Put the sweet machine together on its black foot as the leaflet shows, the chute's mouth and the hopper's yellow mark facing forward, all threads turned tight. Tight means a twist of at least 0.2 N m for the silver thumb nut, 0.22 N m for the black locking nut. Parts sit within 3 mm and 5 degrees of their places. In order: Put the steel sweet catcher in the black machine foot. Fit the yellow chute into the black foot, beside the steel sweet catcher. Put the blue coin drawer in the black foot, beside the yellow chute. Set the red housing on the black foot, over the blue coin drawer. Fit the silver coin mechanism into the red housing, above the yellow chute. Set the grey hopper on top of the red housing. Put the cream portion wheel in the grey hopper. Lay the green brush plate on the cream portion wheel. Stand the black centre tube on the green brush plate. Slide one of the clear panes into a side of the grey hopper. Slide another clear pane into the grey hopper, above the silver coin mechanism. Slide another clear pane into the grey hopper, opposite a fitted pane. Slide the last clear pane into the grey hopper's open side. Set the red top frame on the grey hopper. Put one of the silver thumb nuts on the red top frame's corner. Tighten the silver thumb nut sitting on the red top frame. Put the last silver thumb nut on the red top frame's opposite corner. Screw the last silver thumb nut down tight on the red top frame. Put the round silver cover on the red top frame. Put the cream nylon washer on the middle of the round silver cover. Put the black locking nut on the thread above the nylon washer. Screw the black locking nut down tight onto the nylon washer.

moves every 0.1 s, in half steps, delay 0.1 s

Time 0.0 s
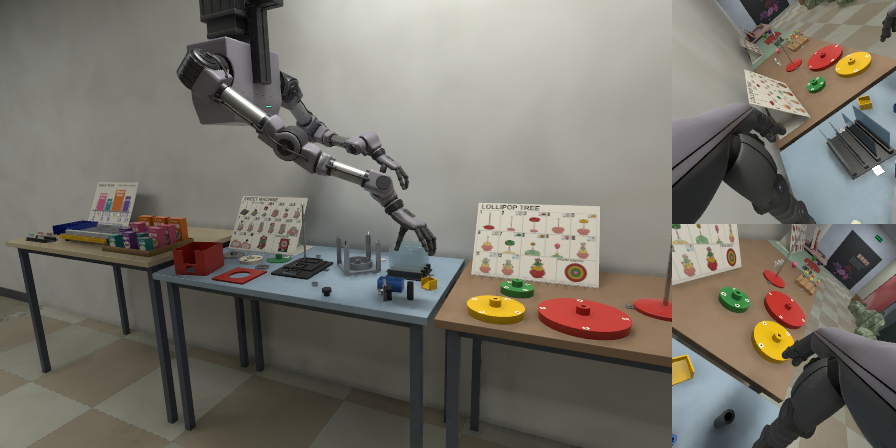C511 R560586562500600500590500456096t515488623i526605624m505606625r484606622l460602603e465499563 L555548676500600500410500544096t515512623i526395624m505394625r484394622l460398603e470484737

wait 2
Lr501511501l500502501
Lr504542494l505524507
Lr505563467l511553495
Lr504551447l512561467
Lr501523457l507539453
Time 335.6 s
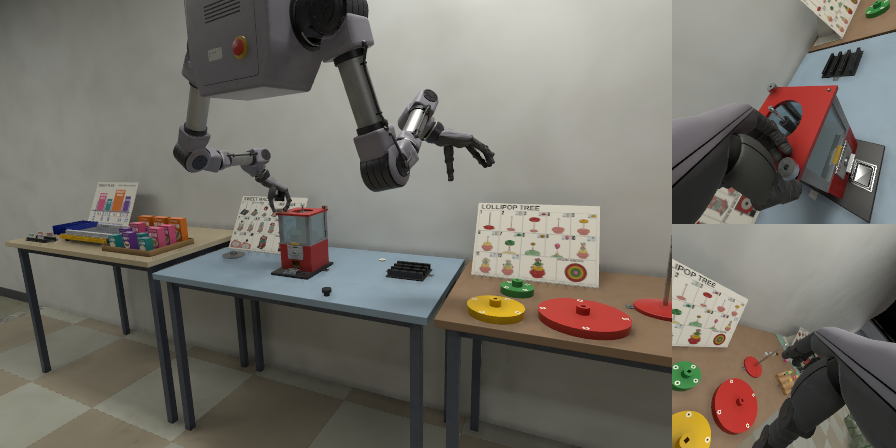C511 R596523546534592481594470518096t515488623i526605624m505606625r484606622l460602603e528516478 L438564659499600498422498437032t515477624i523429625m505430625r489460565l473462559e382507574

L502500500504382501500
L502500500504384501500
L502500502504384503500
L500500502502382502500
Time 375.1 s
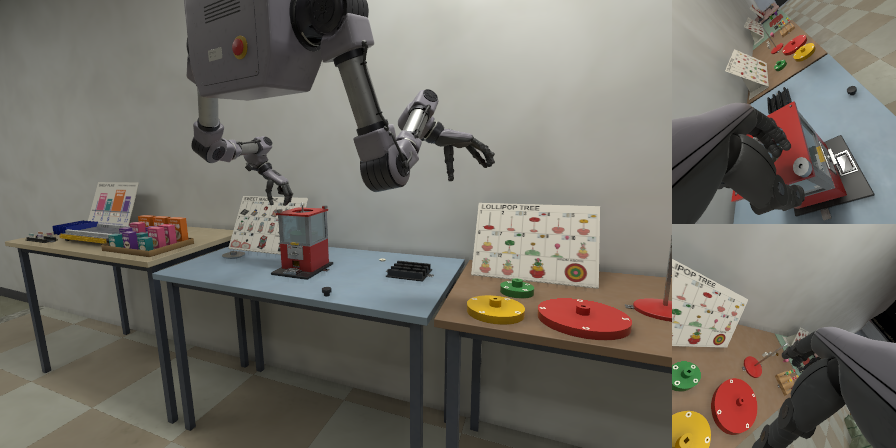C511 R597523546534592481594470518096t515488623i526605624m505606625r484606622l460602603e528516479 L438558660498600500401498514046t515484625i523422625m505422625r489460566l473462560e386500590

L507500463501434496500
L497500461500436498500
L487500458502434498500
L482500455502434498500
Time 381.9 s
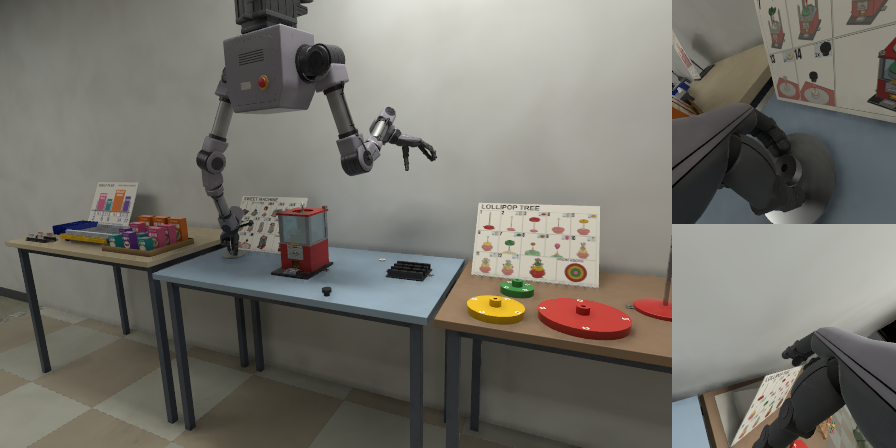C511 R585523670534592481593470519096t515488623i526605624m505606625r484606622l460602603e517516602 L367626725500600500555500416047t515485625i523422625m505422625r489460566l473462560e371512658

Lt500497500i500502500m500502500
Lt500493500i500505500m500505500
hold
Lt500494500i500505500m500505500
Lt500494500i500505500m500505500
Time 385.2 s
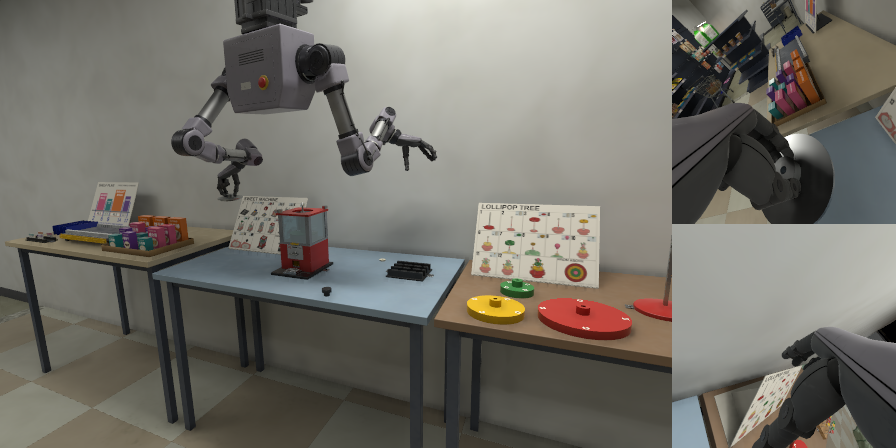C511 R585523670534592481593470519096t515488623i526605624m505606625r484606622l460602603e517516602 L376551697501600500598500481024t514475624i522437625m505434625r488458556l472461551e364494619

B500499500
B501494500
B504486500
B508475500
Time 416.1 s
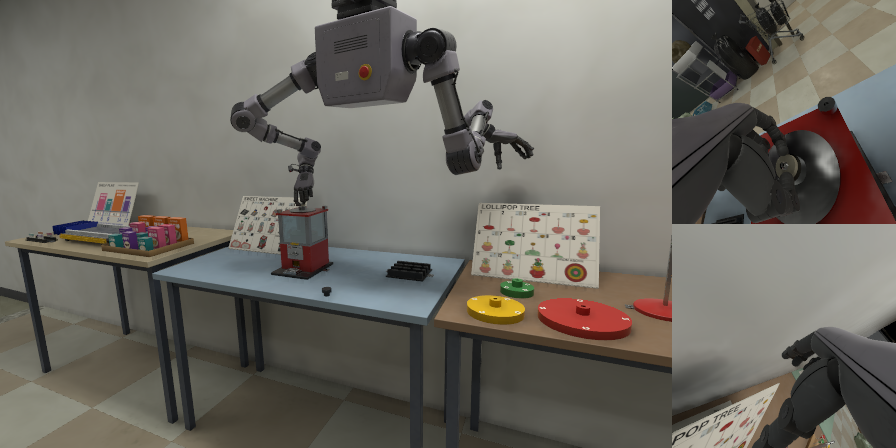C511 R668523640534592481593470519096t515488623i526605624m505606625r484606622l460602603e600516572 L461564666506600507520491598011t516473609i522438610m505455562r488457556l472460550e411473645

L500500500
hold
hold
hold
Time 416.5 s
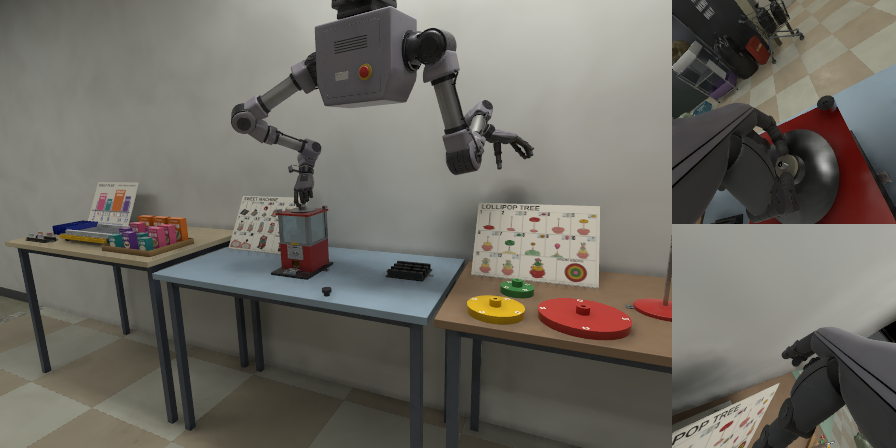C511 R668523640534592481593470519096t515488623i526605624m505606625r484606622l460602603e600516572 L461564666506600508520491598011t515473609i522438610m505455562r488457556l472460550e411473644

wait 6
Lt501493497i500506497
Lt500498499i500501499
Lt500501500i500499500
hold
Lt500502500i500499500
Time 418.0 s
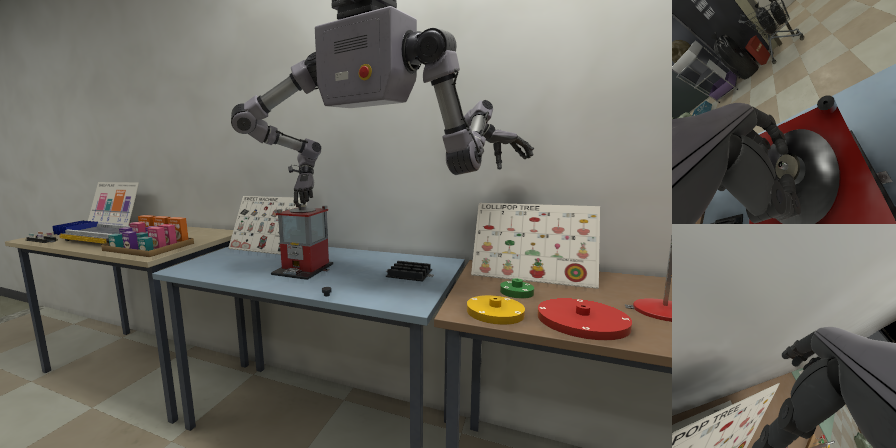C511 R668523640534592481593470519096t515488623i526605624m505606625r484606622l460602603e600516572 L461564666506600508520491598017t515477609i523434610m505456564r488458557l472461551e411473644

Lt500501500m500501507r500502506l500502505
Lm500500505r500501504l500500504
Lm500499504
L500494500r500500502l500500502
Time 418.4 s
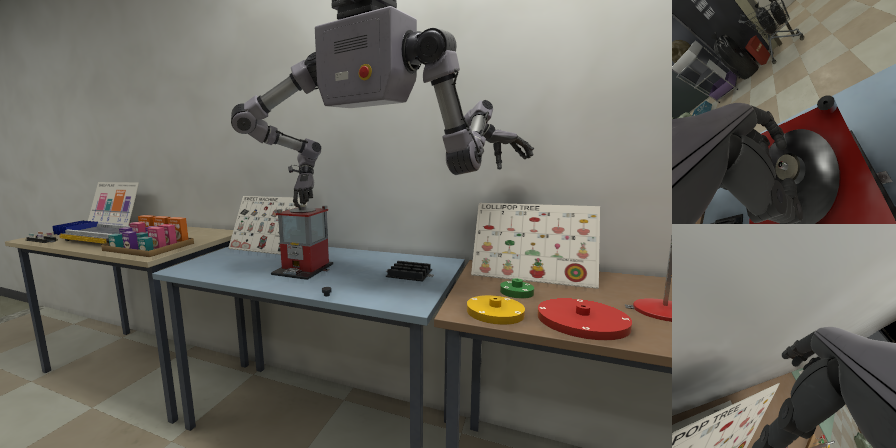C511 R668523640534592481593470519096t515488623i526605624m505606625r484606622l460602603e600516572 L461564666506600508520491598021t515479609i523428610m505457573r489460565l473462558e411473644

L498472502l500500501
L500458502
L500472500
L503492496498502498500
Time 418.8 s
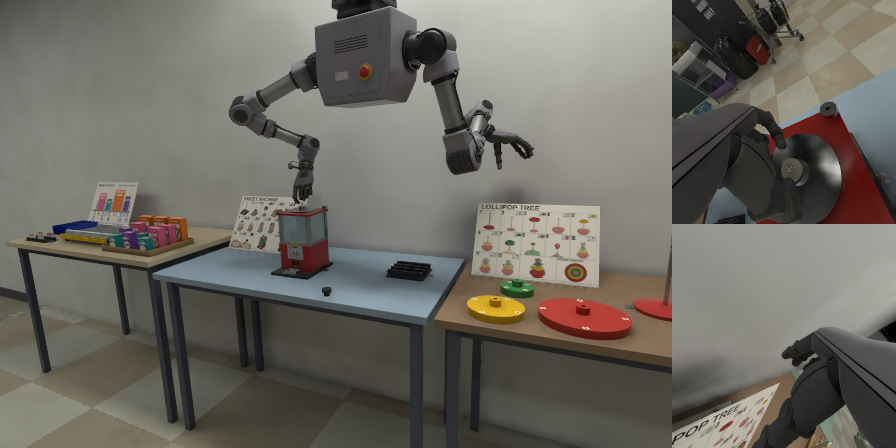C511 R668523641534592481593470519096t515488623i526605624m505606625r484606622l460602603e600516572 L461558666506600508520491598022t515479609i523428610m505456574r489460566l473462559e408460658

hold
hold
hold
hold
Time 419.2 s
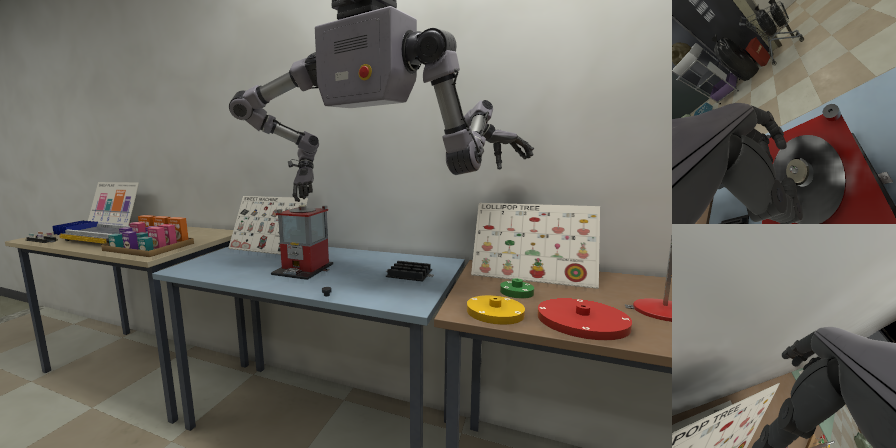C511 R668523640534592481593470519096t515488623i526605624m505606625r484606622l460602603e600516572 L461558666507600507520492598022t515479609i523428610m505456574r489460566l473462559e408459659

Lt500501501i500498503m500500502
Lt500507509i501490512m500498516
Lt500519515i502477515m500484537
Lt500527513i502475511m500451547
Lt500524505i502481503m500442533
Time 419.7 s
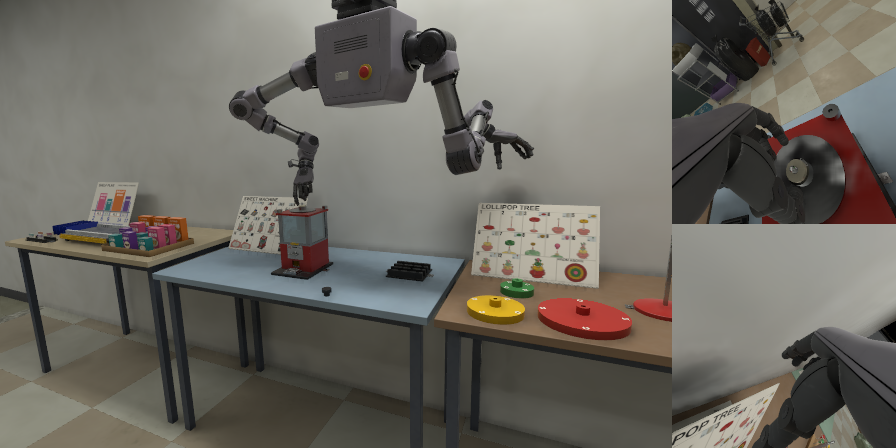C511 R668523640534592481593470519096t515488623i526605624m505606625r484606622l460602603e600516572 L461558666507600507521492598058t515497624i525406625m505441612r489460566l473462559e408459659

Lt500514500i501491500m500459513
Lt500507499i500496500m500478501
Li500497499
hold
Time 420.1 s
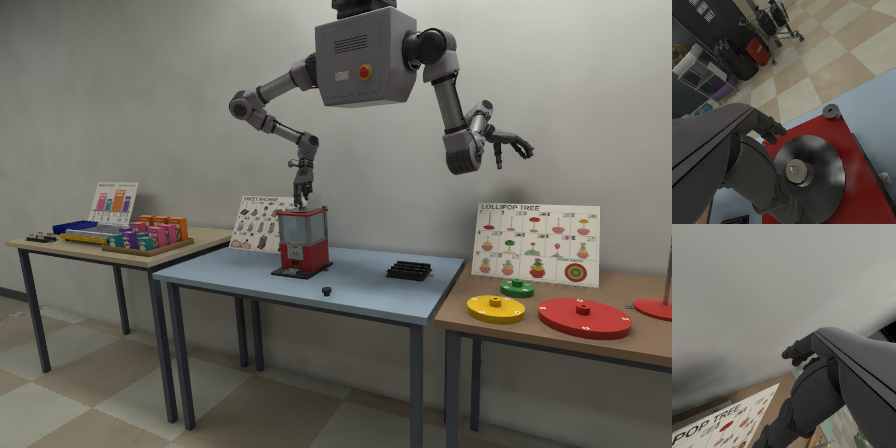C511 R668523640534592481593470519096t515488623i526605624m505606625r484606622l460602603e600516572 L461558666507600507521492598096t515512623i526397625m505395626r489460566l473462559e408459659

L500500500500498500500t500498501i500499500m500500499
L520498499500486500500t500495501i500502500m500505500
L547494496498468502500t500492501i499505500m500508500
L572494493498452502500t500489501i499509500m500510500
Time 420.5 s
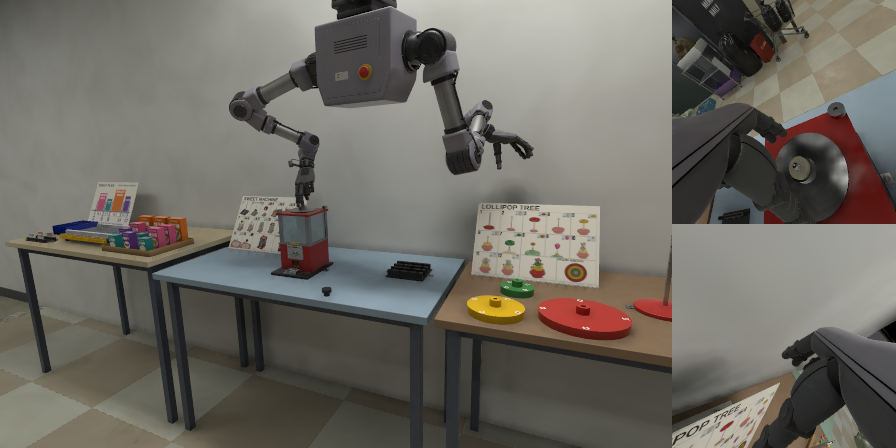C511 R668523640534592481593469519096t515488623i526605624m505606625r484606622l460602603e600516572 L467557665505600507505493600090t515507624i525402626m505400625r489460566l473462559e409464656

L581492495498442502500t500489501i499510500m500511500
L586492493496438501500i499510500m500511500
L588492494496438499500t500496499i499510500m500511500
L577494494496444499500t500498498i499510500m500511500
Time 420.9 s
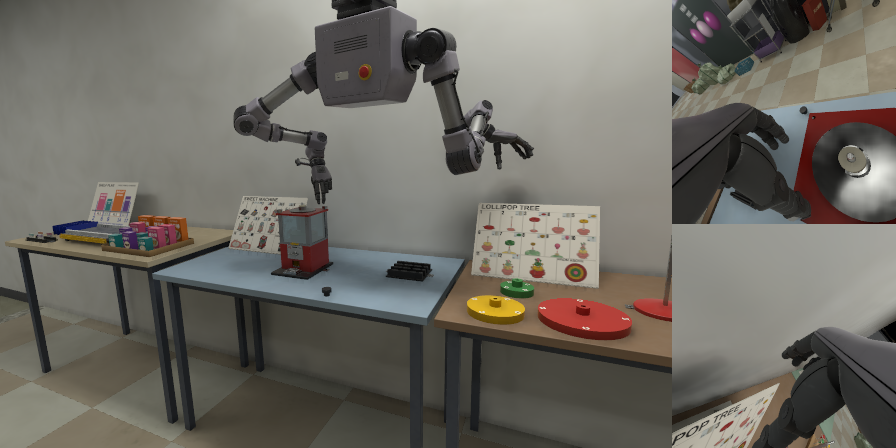C511 R668523640534592481593469519096t515488623i526605624m505606625r484606622l460602603e600516572 L483556664501600506466495594068t515496625i524413626m505412625r489460566l473462559e415479644

L565494497498452500500t500495499i500504500m500505500
L543496498498468500500t500492500i500504500m500505500
L518498498t500490500i500503500m500504500
Lt500497500r500500499
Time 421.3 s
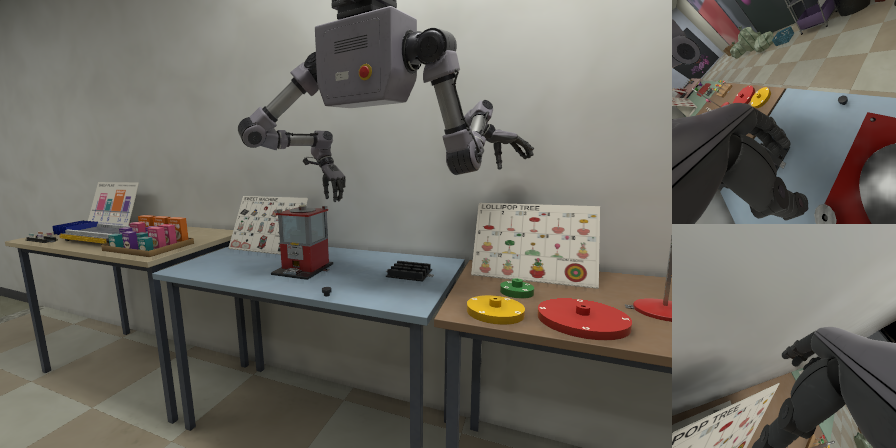C511 R668523640534592481593469519096t515488623i526605624m505606625r484606622l460602603e600516572 L493555663499600504445496583054t515489625i523420626m505420625r489460566l473462559e420487637

Lt500501500i500501500m500501500r500499500
Lt500499500i500501500r500499500
Li500502500m500501500r500500501 B496499505
Lt500491499i500505499m500505499r500500499l500500499 B487496515
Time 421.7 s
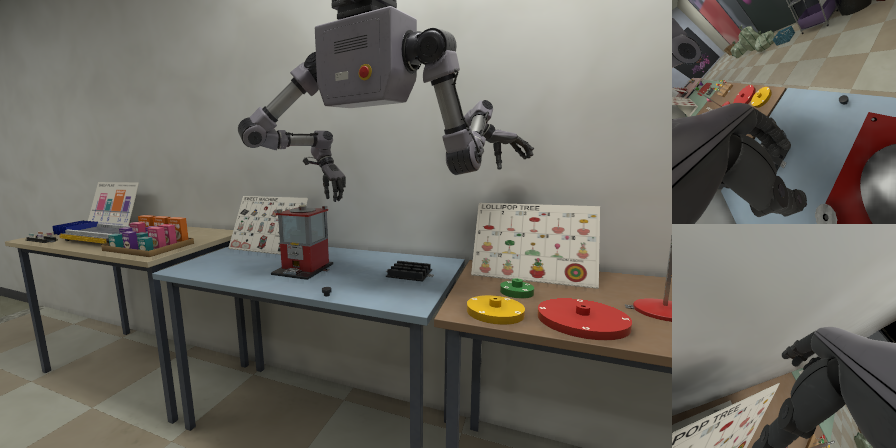C511 R668523641534592481593469519096t515488623i526605624m505606625r484606622l460602603e600516572 L492555663500600505445496583050t515487625i523422626m505421625r489459566l473462559e419487636

Lt500499500i500500499m500501500r500501500l500500501 B475492529
Lt500499500i500498500m500499500 B463487542
Lt500502500l500500501 B453483553
B446481561
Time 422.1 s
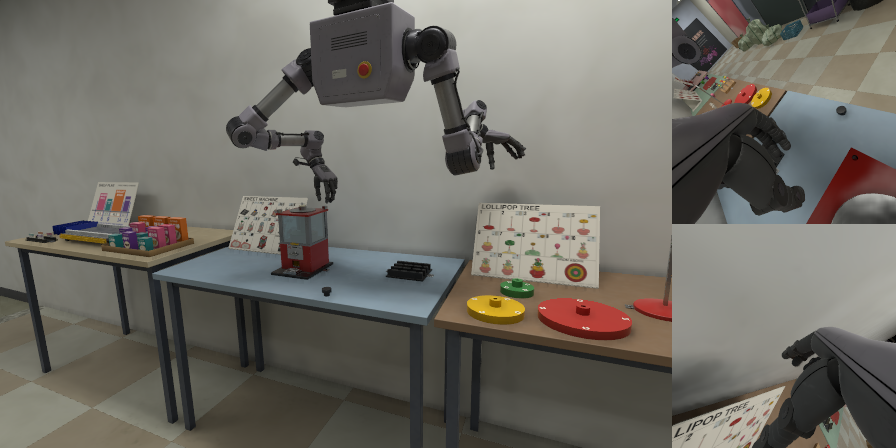C511 R656523642536592486590469532096t515488623i526605624m505606625r484606622l460602603e598516566 L478555640499600504434496575048t515484624i523421625m505422625r489460566l473462560e411487609

B442479567
B439478570
B439477571
B442478567
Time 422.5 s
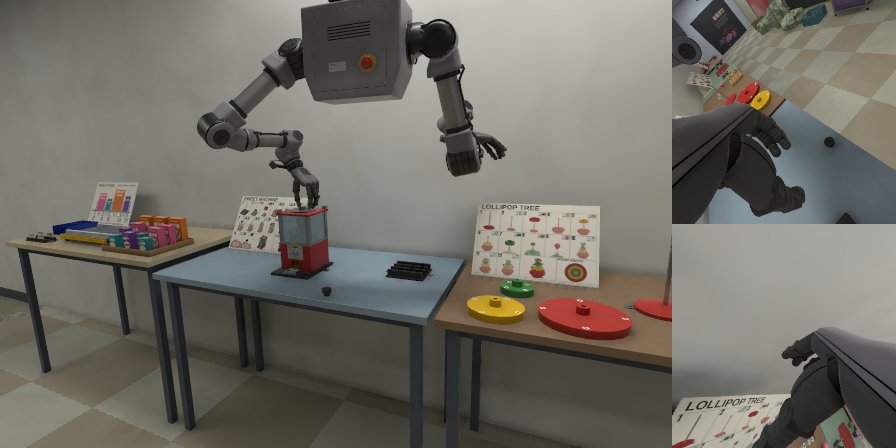C511 R636523641538592494581470550096t515488623i526605624m505606625r484606622l460602603e596516555 L463555602498600504420496560048t515485624i523421626m505422625r489460566l473462560e404487559

L502500502502500500500 B446480563
B454484553
B463487542
B474491530
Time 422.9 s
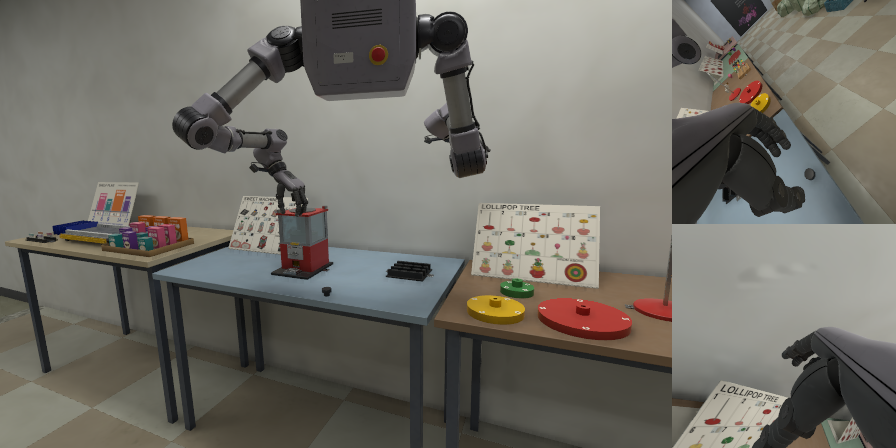C511 R625523638539592499574470560096t515488623i526605624m505606625r484606622l460602603e596516546 L458555576497600504412496548048t515485624i523421626m505422625r489460566l473462560e406486519

B487495516
hold
hold
hold
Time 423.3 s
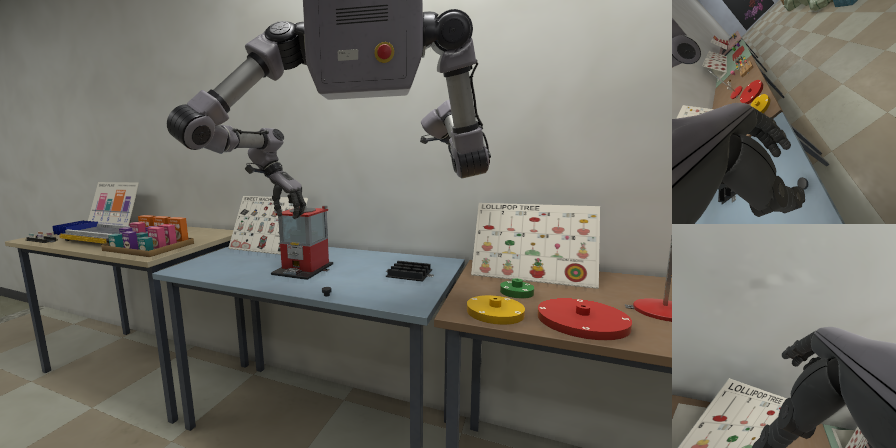C511 R623523638539592500572469562096t515488623i526605624m505606625r484606622l460602603e597516545 L458555571497600505411495546048t515485624i523421626m505422625r489460566l473462560e408487512

hold
hold
L510526499500488500500
L522556501498476498500
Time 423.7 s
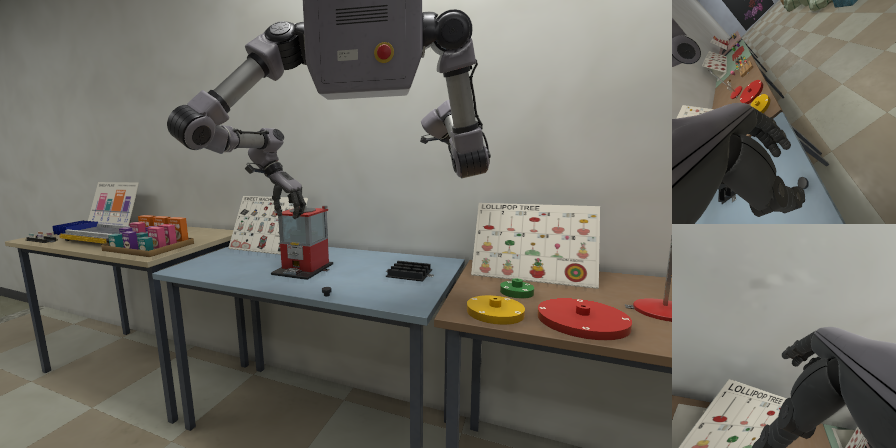C511 R622523638539592500572470562096t515488623i526605624m505606625r484606622l460602603e597516545 L459559571497600504409496540048t515485624i523421626m505422625r489460566l473462560e411489510

L541582508498466498500
L548596520498462500500
L557606526498458498500
L555606527498456498500
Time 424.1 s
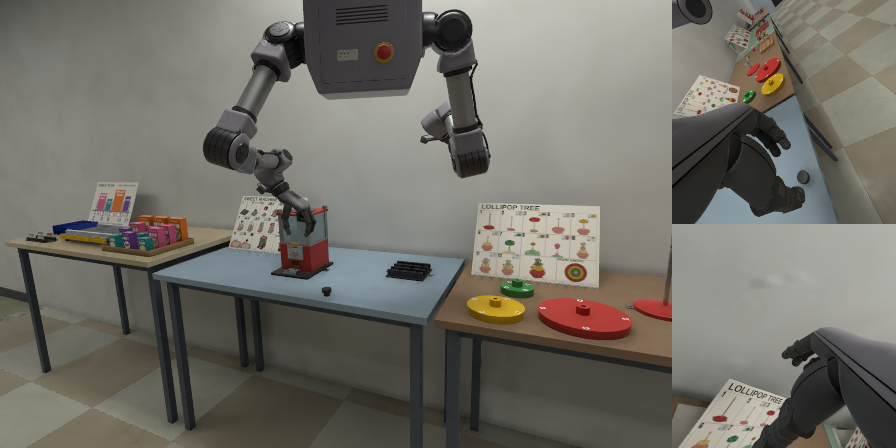C511 R623523637539592500572469562096t515488623i526605624m505606625r484606622l460602603e597516545 L470579575499600501401499513048t515485624i523421626m505422625r489460566l473462560e438504505

L553606525500456500500
L555610526500456500500
L551602525500458498500
L545594524500462498500
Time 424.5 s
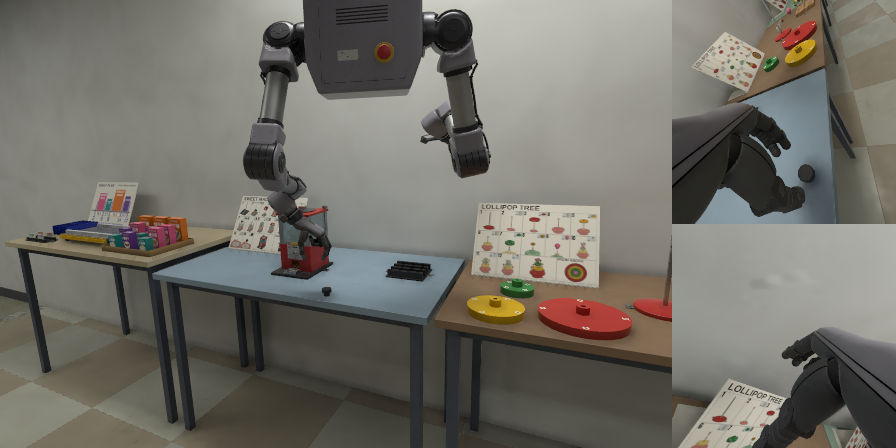C511 R622523637539592500572469562096t515488623i526605624m505606625r484606622l460602603e597516545 L481602580500600499402500482048t515485624i523421626m505422625r489460566l473462560e457511510

L538576519502470500500
L528554514502476500500
L513528506
hold
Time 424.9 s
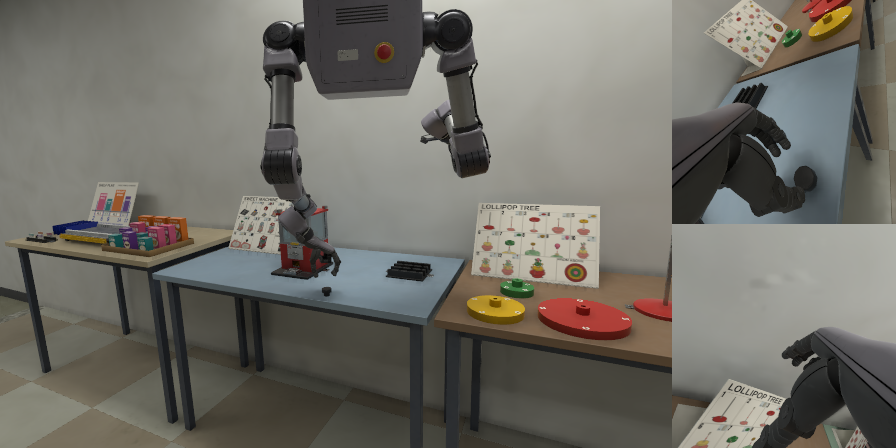C511 R622523637539592500572469562096t515488623i526605624m505606625r484606622l460602603e597516545 L486612583500600500405500468048t515485624i523421626m505422625r489460566l473462560e464514515

hold
L498500500
hold
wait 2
L500518500
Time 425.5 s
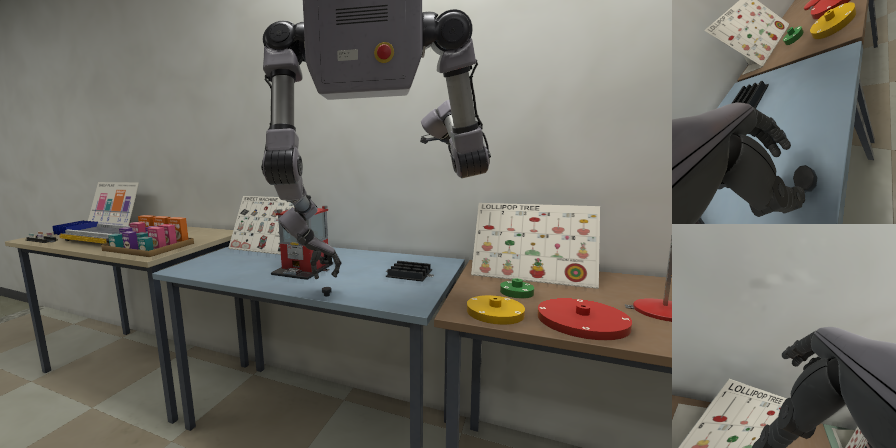C511 R622523637539592500572470562096t515488623i526605624m505606625r484606622l460602603e597516545 L486612583500600500405500468048t515485624i523421626m505422625r489460566l473462560e464514515

L500536500
L502546502
L502544502
L502540502
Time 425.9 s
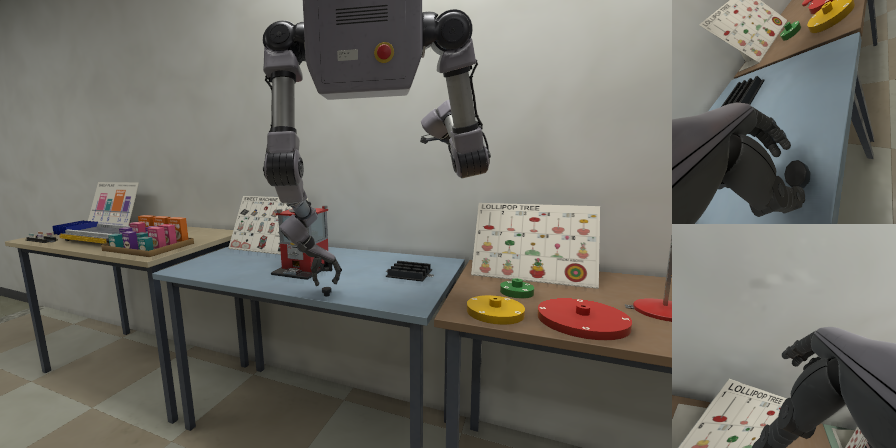C511 R622523637539592500572469562096t515488623i526605624m505606625r484606622l460602603e597516545 L487621583500600500405500468048t515485624i523421626m505422625r489460566l473462560e465516521

L500536500
L500520500
L500508500500498500500
hold
